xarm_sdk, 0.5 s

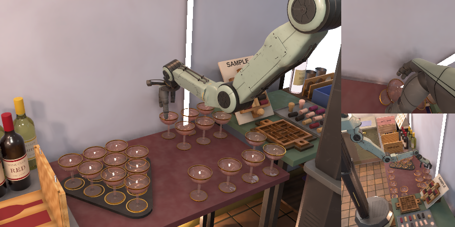R 784 26 891, 0 1 -100, 91 -41 -1, 95, tips 19 -1 149, 31 113 150, 8 113 150, -13 49 80. Base. Camera -546 779 1638, 77 -45 -45, -50 -87 2
arm.set_servo_cartesian([783.6, 25.6, 891.1, -179.7, -0.5, 65.9])
arm.set_gripper_position(702)
arm.move_thumb(19.4, -1.0, 148.8)
arm.move_index(31.2, 113.4, 149.8)
arm.move_middle(8.2, 113.0, 149.9)
arm.move_ring(-13.4, 48.6, 79.8)
base.move(0.0, 0.0, 0.0)

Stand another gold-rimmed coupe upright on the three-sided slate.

arm.set_servo_cartesian([793.9, -2.7, 880.8, -179.7, 0.0, 63.4])
arm.set_gripper_position(701)
arm.move_thumb(19.5, -0.4, 148.8)
arm.move_index(31.1, 113.6, 149.8)
arm.move_middle(8.1, 113.2, 149.9)
arm.move_ring(-13.4, 48.6, 79.9)
